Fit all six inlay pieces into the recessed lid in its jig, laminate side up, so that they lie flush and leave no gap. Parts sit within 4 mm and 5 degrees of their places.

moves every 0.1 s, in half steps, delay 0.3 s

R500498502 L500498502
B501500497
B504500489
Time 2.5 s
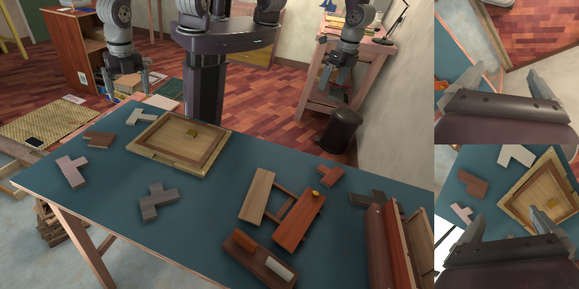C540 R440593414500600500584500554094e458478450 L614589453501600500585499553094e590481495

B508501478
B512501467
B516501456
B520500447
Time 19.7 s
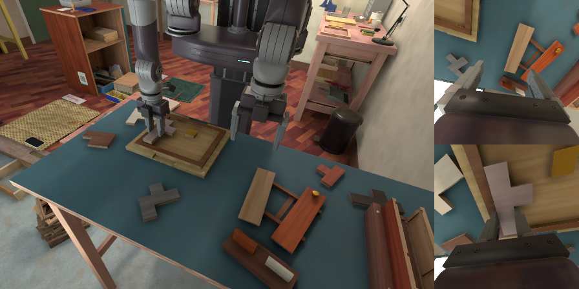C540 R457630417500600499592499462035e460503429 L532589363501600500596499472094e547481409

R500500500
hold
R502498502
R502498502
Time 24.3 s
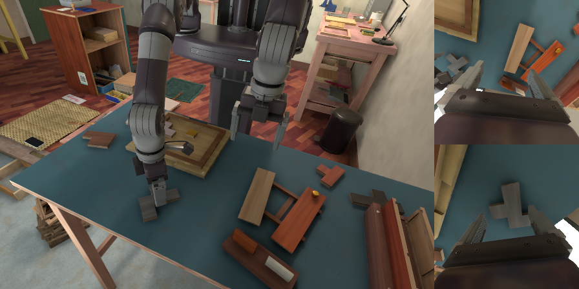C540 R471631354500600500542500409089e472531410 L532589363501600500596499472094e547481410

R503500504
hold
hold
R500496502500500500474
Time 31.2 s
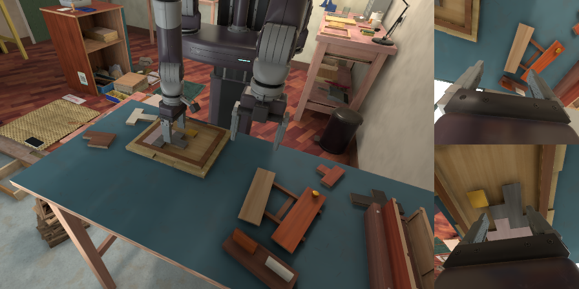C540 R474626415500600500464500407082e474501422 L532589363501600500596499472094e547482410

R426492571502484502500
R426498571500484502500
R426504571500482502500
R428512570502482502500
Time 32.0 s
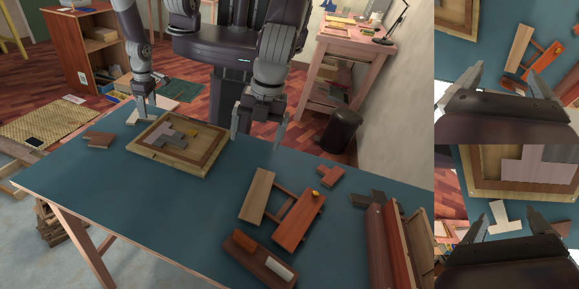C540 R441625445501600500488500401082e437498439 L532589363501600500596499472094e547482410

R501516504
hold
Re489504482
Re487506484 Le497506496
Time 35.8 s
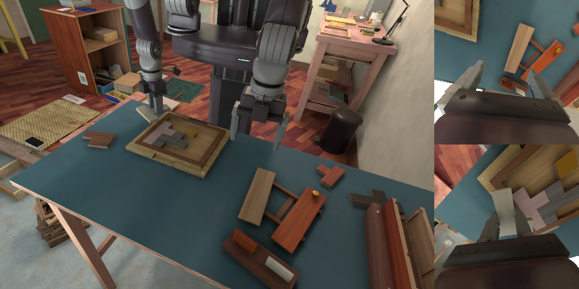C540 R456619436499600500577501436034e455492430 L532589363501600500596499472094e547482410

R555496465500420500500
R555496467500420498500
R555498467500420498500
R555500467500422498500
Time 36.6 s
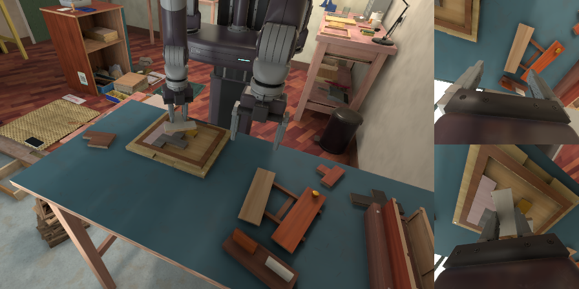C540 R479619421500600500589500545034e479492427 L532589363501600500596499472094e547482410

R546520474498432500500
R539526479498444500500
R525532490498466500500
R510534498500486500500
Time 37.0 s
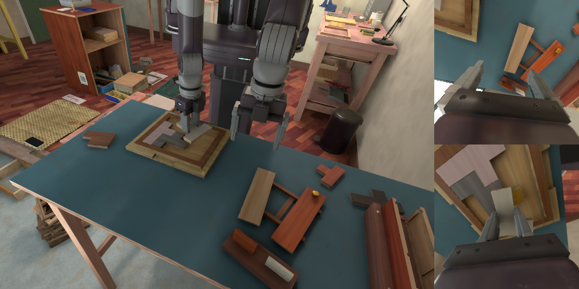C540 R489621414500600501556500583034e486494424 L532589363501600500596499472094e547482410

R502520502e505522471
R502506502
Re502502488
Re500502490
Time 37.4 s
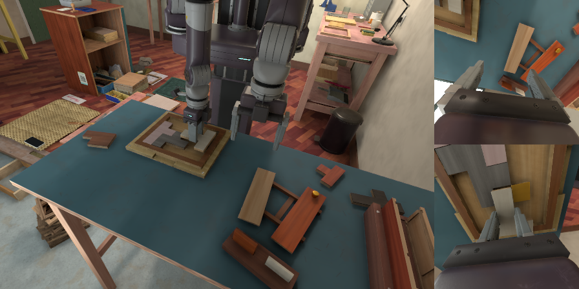C540 R493628412500600500537500593034e491500421 L532589363501600500596499472094e547482410

hold
hold
hold
hold
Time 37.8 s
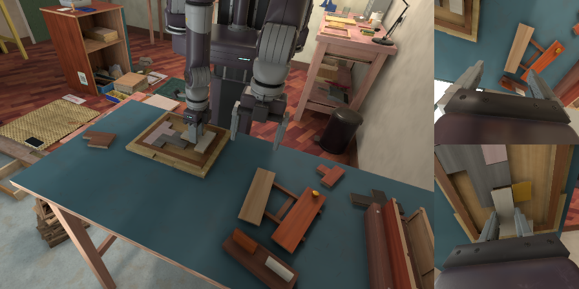C540 R494628411500600500537499593034e491501420 L532589363501600500596499472094e547482410

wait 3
R501498506
R501500508
R501500506
hold
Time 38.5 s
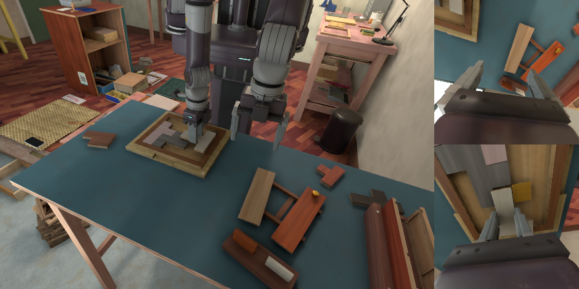C540 R494628412500600500538499593034e491501420 L532589363501600500596499472094e547482410

hold
hold
hold
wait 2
R501500504498500500500
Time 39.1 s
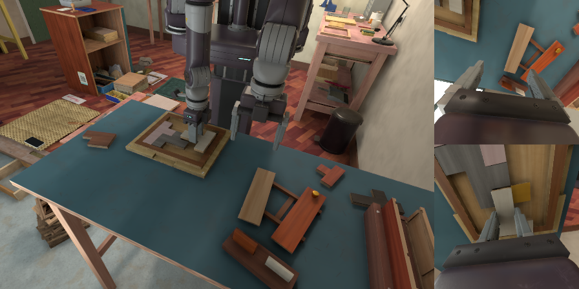C540 R493628412500600500538500593034e491501421 L532589363501600500596499472094e547482410

R501502504
R501504504498500500500
R501504504
R503504504
R503504504
R502504502
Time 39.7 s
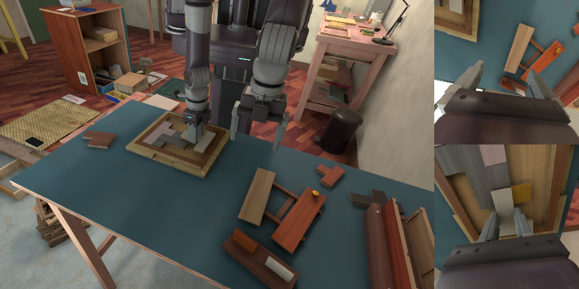C540 R493629412500600500538500593034e491502422 L532589363501600500596499472094e547482410

R501504504
R503506504
R502506502
R503506504
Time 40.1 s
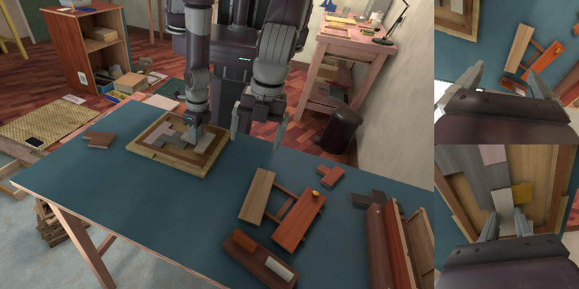C540 R493630412500600499538500593034e491504422 L532589363501600500596499472094e547482410

R503506504
R502504502
hold
hold
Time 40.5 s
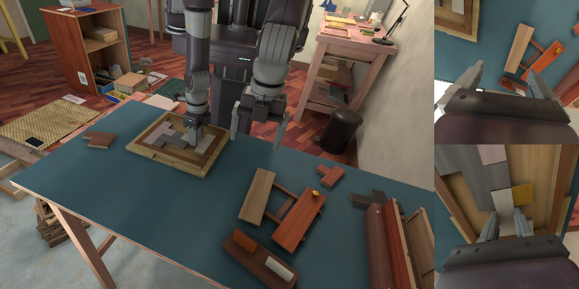C540 R494632412500600499538500593034e491506422 L532589363501600500596499472094e547482410

R503500504498500500511
hold
hold
R501498504
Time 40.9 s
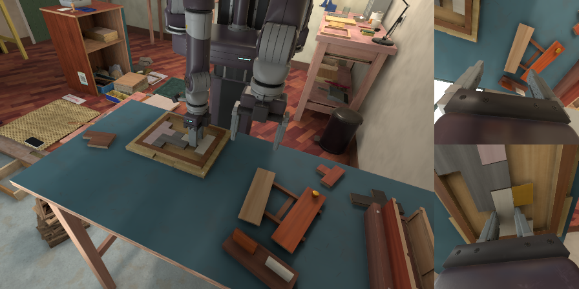C540 R494633412500600499537501593037e491506422 L532589363501600500596499472094e547482410

hold
hold
hold
hold
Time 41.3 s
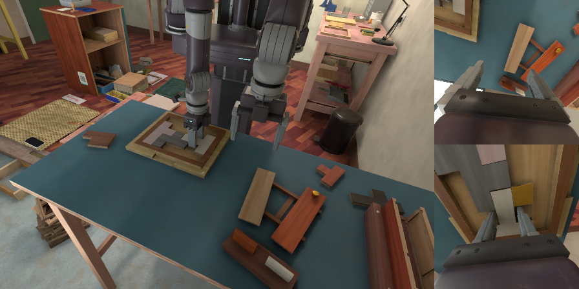C540 R494633412500600499537501593045e491506424 L532589363501600500596499472094e547482410

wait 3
Re496504503 Le497502496
Re492506515
hold
hold
R496476503500500500540
R484454503500498500540
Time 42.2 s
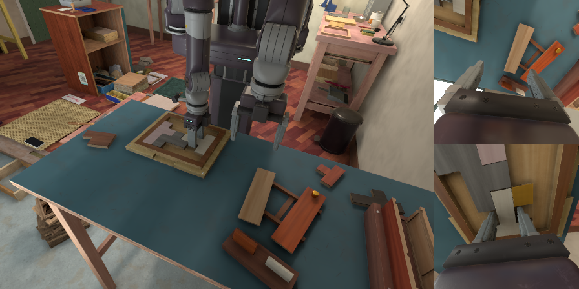C540 R493633412500600499537501593045e490506424 L532589363501600500596499472094e547482410

R449454500500494500540
R413466500502490500500
R391476500502488500500
R386484498502488500500
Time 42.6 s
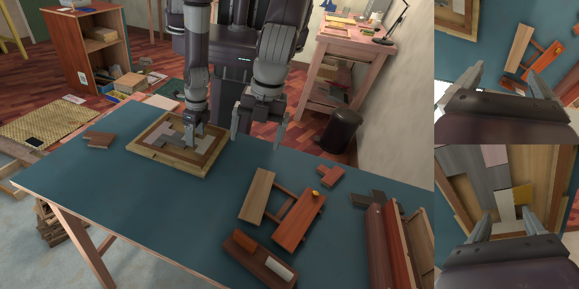C540 R491627412500600498536501593089e486499424 L532589363501600500596499472094e547482410

R388488496500490500500
R388490494500490502500
R388492494500488502500
R386494494500488502500
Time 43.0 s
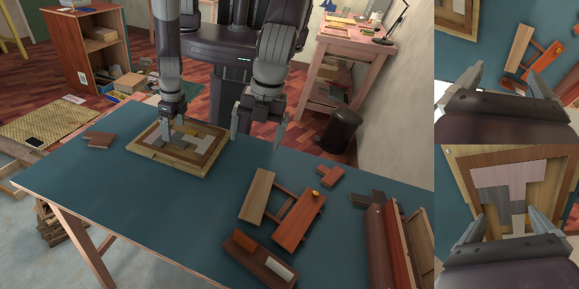C540 R468623412501600499528501596090e465495421 L532589363501600500596499472094e547482410

R385498492502488500500
R385500492502488500500
R385504492500488500500
R388508498500488502500
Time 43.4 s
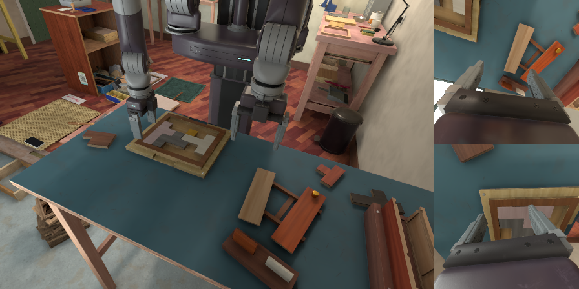C540 R447622411500600499521501598090e450495422 L532589363501600500596499472094e547482410

R402514498498490502500
R423522500498492502500
R454526501500496502500
R480526501
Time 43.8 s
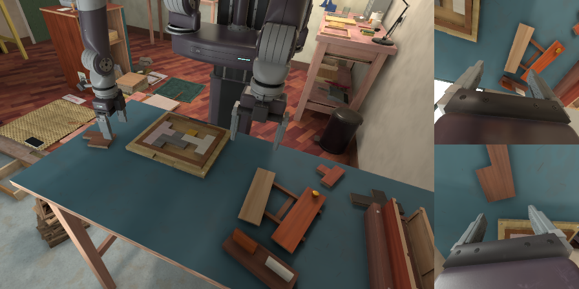C540 R422624410501600500513500599090e434499428 L532589363501600500596499472094e547482410

R496516501
hold
hold
hold
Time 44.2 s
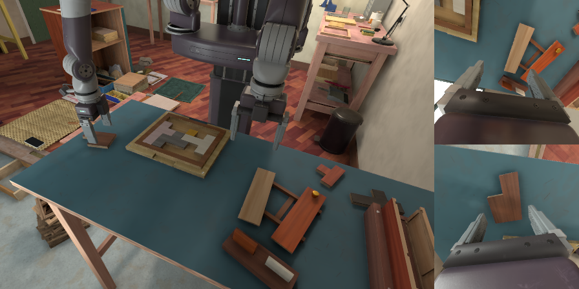C540 R411629409501600500509500600090e426506430 L532589363501600500596499472094e548482410

hold
hold
R502496500
hold
R502496500
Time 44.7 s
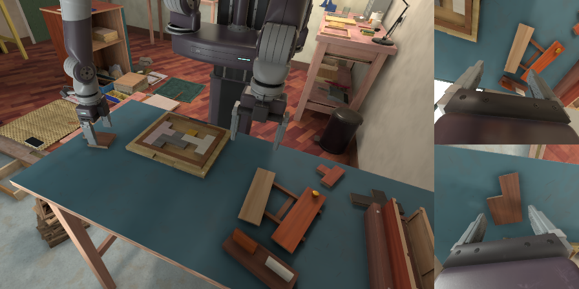C540 R411630409500600500509500600090e426507430 L532589363501600500596499472094e547482410

hold
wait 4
R502508502
R502520502
R502522502
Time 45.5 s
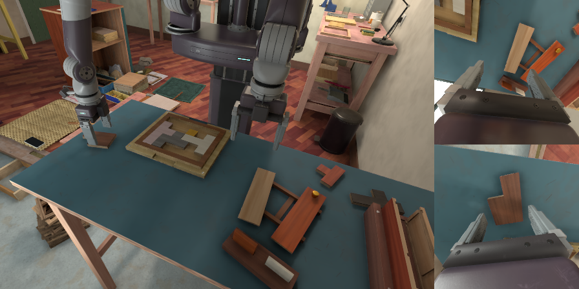C540 R411630409500600500509500600090e426507430 L532589363501600500596499472094e547482410

R502516502
hold
R502500502
hold
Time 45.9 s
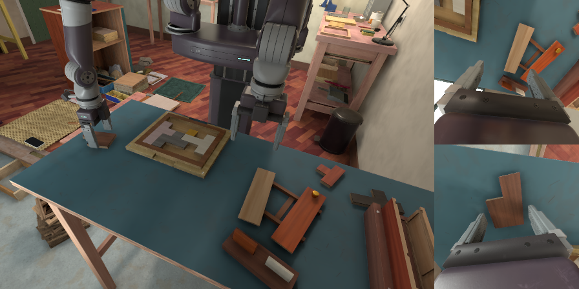C540 R411633409500600500509500600090e426510429 L532589363501600500596499472094e547482410

hold
R502496502500500500474
hold
hold
hold
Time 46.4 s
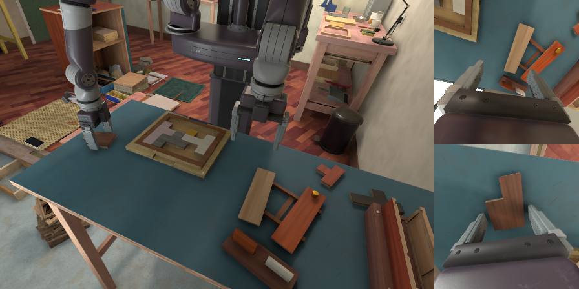C540 R411635409500600500509500600090e426511428 L532589363501600500596499472094e548482410

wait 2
R502474502500500500490
R507450505
R534440513500504500500
R565444524500508500500
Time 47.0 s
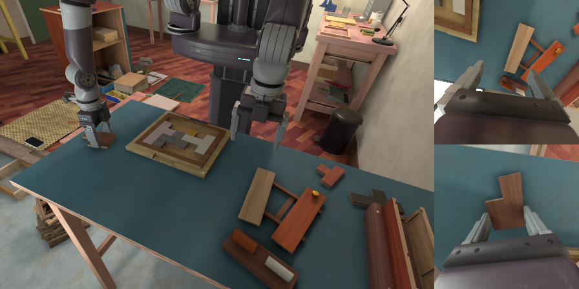C540 R411635409500600500509500600071e426511429 L532589363501600500596499472094e547482410

R584460531500510500500
R593474536502510500500
R597486537502510500500
R597490535500512500500
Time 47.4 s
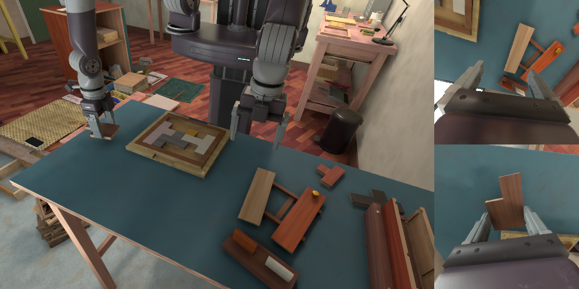C540 R419623412500600499513501599071e433497430 L532589363501600500596499472094e548482410

R597494535500512500500
R597498539502512500500
R599500539502512500500
R601502538500512498500
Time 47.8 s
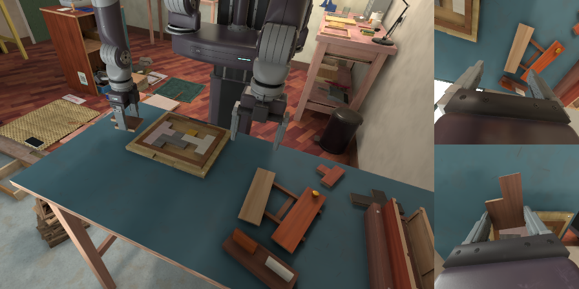C540 R439620419500600499521501598071e445493426 L532589363501600500596499472094e547482410

R599506537500512498500
R597510535500512498500
R586516533500510498500
R571520527500508498500
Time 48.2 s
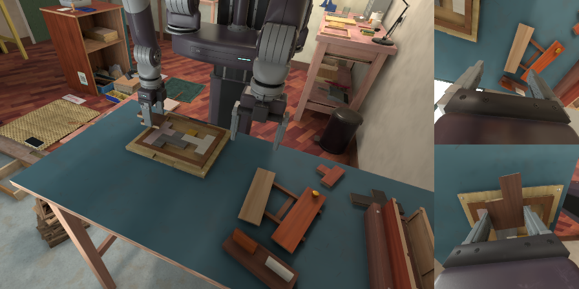C540 R460621427499600499530501595071e462494421 L532589363501600500596499472094e547482410

R545524517
R522524509502502500500
R509516503
hold
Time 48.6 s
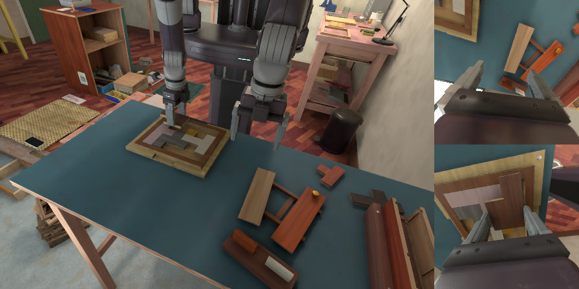C540 R476625433499600499537501593071e478500417 L532589363501600500596499472094e547482410

hold
hold
hold
R502498502
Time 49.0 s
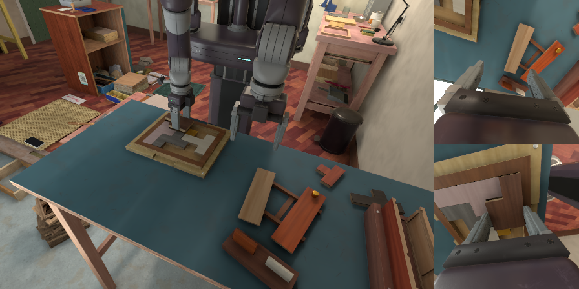C540 R478628433500600500537500593071e479503416 L532589363501600500596499472094e547482410

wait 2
R502498502500500498500
R500500502
R500502500500500498500
R502502500
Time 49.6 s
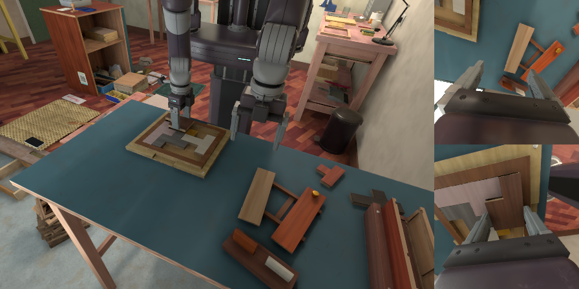C540 R478628433500600500537500593071e479503416 L532589363501600500596499472094e547482410

R502502502
R502504502
R502504502
R502504502
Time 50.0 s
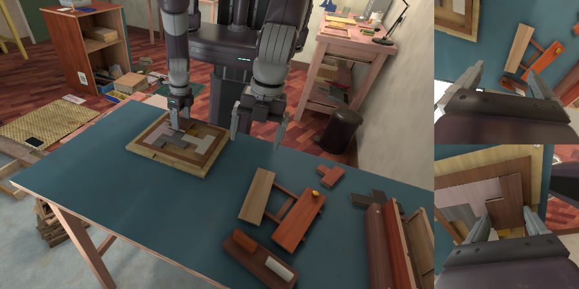C540 R477629433501600500537499593071e478504416 L532589363501600500596499472094e547482410

R502504502
R500504502
hold
R502500502
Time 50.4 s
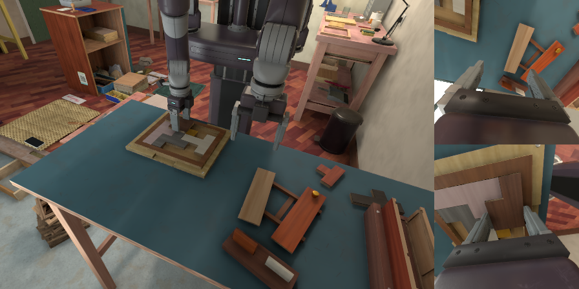C540 R477630433501600500537499593071e478505415 L532589363501600500596499472094e547482410

hold
hold
hold
R502498500500502500510
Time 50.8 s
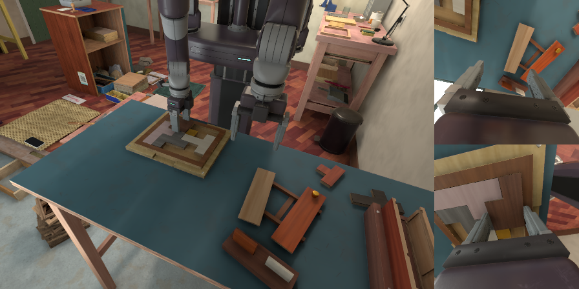C540 R477631433501600500537499593071e478506415 L532589363501600500596499472094e547482410

hold
hold
hold
hold
hold
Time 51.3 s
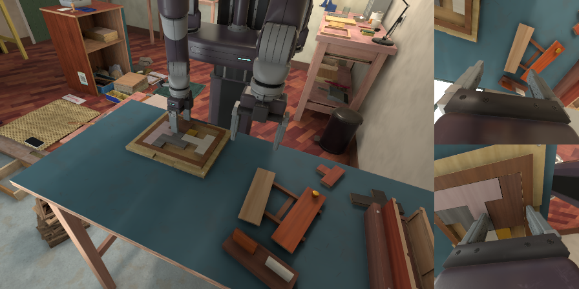C540 R477631433501600500538499593081e478506415 L532589363501600500596499472094e547482410

R502474502 L529504501500500500460
R500450502 L557510503500498500460
R495426505e485420543 L584518505500498500476e517504491
R485414508 L602522506500498500500e550508486
R463416512 L612524504
R442426516 L614524504498498500500
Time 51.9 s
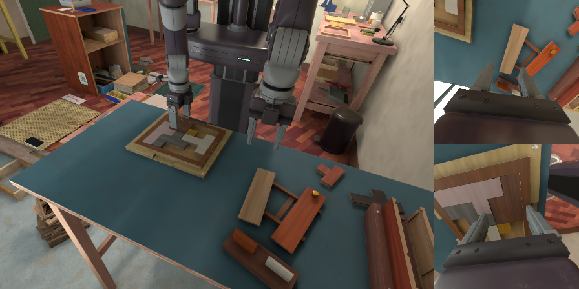C540 R477622433501600500538500593081e476496420 L542592363501600500596499473053e552482409

R426440518 L612526504
R418450519500500502500 L612526502500498498500
R412458522 L612526504500498498500
R412464522 L614528504500498500500
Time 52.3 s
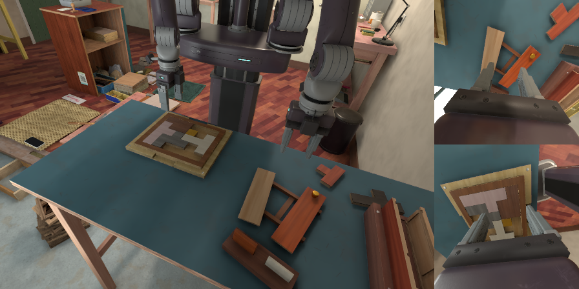C540 R467608435502600500538500593081e468482429 L563597363500600500596500474053e562484407

R410466523 L614528504
R414470520501500504500 L610528502500498498500
R434476515 L587524502
R456480505 L563518502500498498500
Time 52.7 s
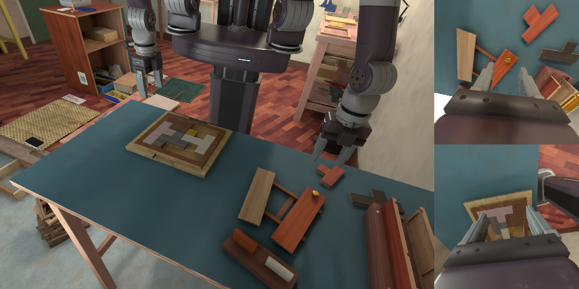C540 R446599440501600499538500593081e448472446 L589604364499600500597501475053e580490404

R470482503500500500500 L551514502
R472484504 L549512500
R473486506 L557516501498498498500
R475488506 L580526503
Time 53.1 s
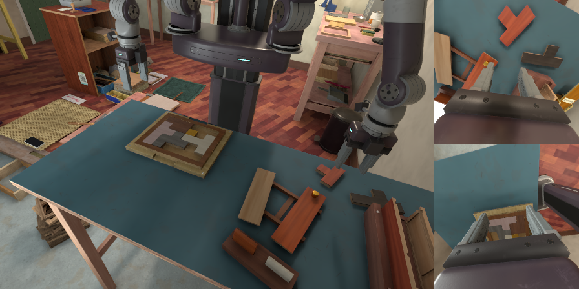C540 R435596443500600500538500593081e443469452 L604608364500600500597501476053e589495403

R481492507 L600536504500498500500
R491494506 L608544503500498500500
L600550502
L581550501500498498500
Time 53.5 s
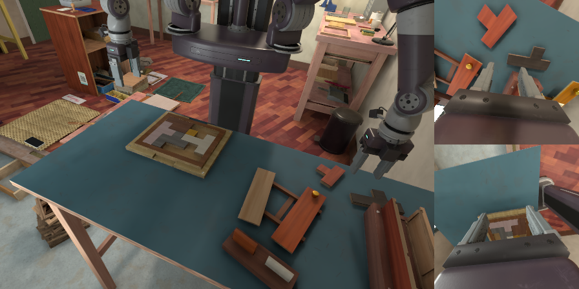C540 R430594444500600499538500593081e441468456 L619614364500600500597500477053e599502403

L555548501
L529542501
L511530502
L502514502
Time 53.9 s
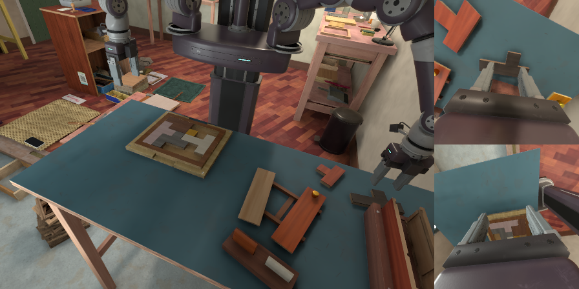C540 R429594444500600500538500593081e440468456 L636624364499600501598501478053e609516403

hold
hold
hold
hold
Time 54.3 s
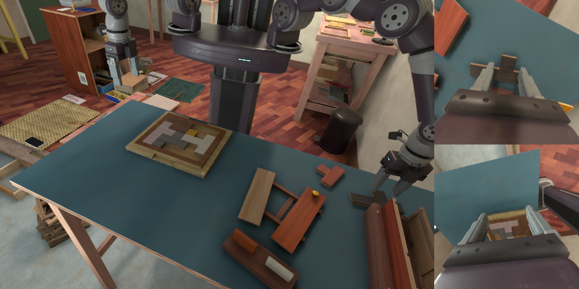C540 R429594444500600500538500593081e440468456 L638629364500600501598500479053e610520402

hold
L502498502
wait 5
L505508503
L507518507498502502500
L507522507
L505522505
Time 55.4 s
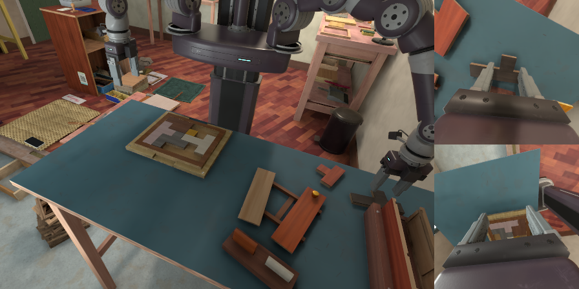C540 R429594444500600500538500593081e440468456 L638629364500600500598500479053e610520402

L503520504
R502498502 L502514502
L502508502
L502502502
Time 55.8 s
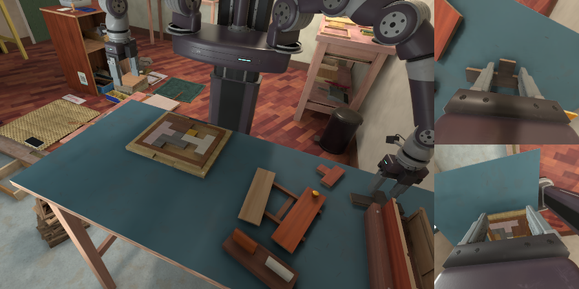C540 R429594444500600500538500593081e440468456 L638634365499600500597501478053e611524402

hold
hold
L502498502500502500474
hold
L502498502500500500500
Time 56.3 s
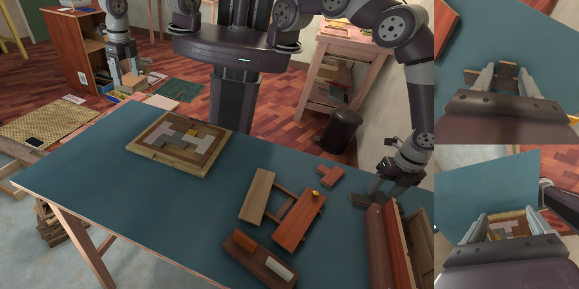C540 R429594444500600500538500593081e440468456 L638635365499600500597501478053e611526402

hold
hold
hold
L502470502500500500490
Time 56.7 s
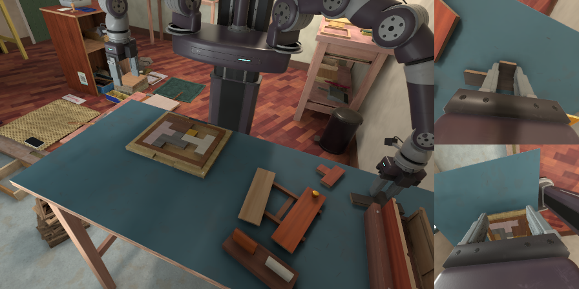C540 R429594444500600500538500593081e440468456 L639635365500600500597500477035e611525402

L496440503
L469422509
L436420518500502500500
L407438525
L387460530502504502500
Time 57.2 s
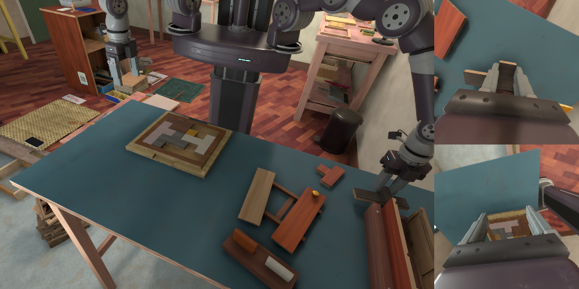C540 R429594444500600500538500593081e440468456 L638627365500600500597500477034e610520403

L378478534
L376484534501504504500
L376490534500504502500
L376492534500504502500
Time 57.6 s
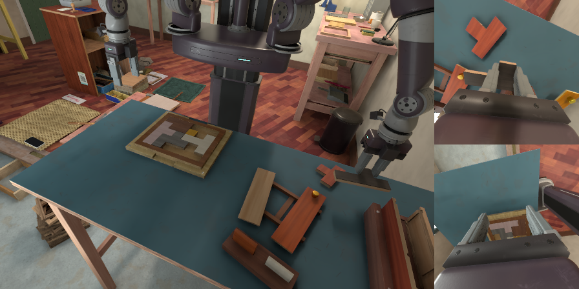C540 R429594444500600500538500593081e440468456 L617616370501600499597499475034e600502405

L376494534500504502500
L376494534500504502500
L376496534500504502500
L376498534503504504500
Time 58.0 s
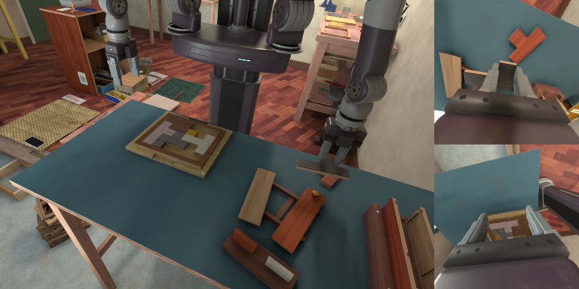C540 R429594444500600500538500593081e441468456 L590614378501600499596499472034e584493406

L376500534503504504500
L374502535500504502500
L376504532500504502500
L376504532500504502500
